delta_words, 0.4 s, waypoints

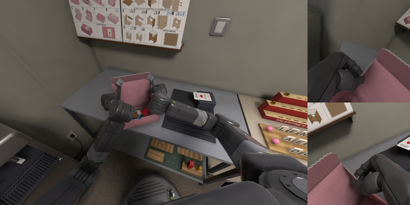R -7 387 472, -53 53 66, 77 -1 64, 0, tips 18 39 124, 22 56 127, 4 52 124, -12 51 120, -28 49 109. L -204 386 410, 6 54 84, 100 2 -8, 0, tips 18 -41 124, 19 -57 126, 3 -54 125, -12 -49 120, -28 -50 109. Base. Head -12 44. Camera 1381, 1 73 68, 100 -1 0

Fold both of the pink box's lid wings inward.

R left 7 down 3 near 1 tipnear 1 ccw 2t498521491i498481492m500497498r500500500l500500500 L right 6 down 4 away 2 cw 2 tipright 1 open 1t497478490i501516494m501507497r500501500l500500500 B500500500
